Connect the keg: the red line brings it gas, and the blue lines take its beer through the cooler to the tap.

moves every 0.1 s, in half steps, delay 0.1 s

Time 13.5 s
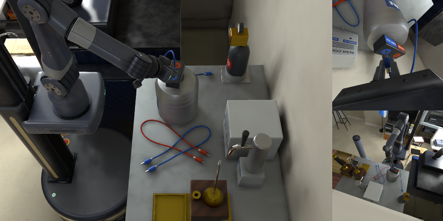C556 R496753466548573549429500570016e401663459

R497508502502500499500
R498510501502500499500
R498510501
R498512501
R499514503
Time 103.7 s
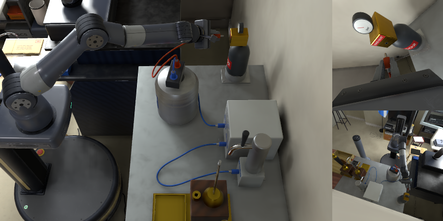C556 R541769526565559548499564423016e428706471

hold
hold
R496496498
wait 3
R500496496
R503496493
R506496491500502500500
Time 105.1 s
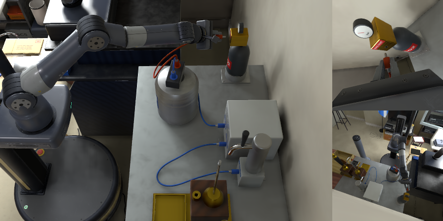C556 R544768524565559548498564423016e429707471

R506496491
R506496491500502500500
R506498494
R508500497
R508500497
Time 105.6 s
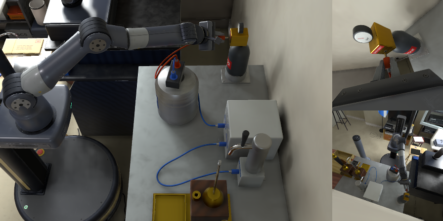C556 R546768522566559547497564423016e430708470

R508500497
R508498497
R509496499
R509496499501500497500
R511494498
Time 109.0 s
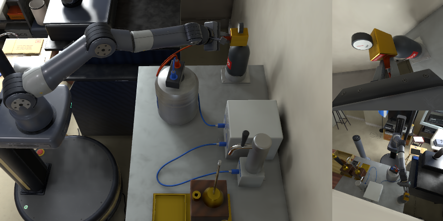C556 R551769522567558546497564423016e433714470

R499498498
hold
hold
hold
R487494494
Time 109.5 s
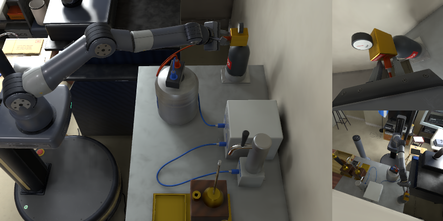C556 R551769522567559546497564423030e433715470

R478488488501500502500
R468472475
R464460461
R455448443
R452446431
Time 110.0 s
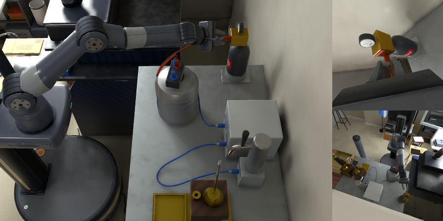C556 R544763516566559546497564423030e428705468

R454446430
R461456437
R470468453
R481480469
R490490485
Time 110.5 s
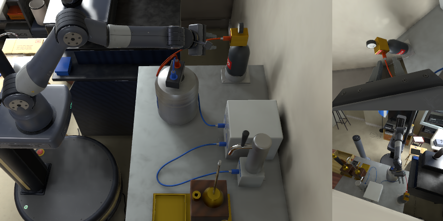C556 R535751500566559546497564423030e418689459

hold
R497498499
hold
hold
hold
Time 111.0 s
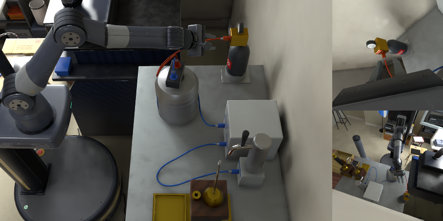C556 R534751499566559546496564423030e416688458

hold
hold
hold
hold
hold
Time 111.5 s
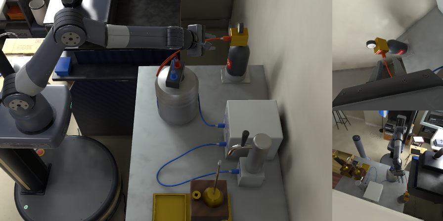C556 R534751499566559546496564423030e416688458

done
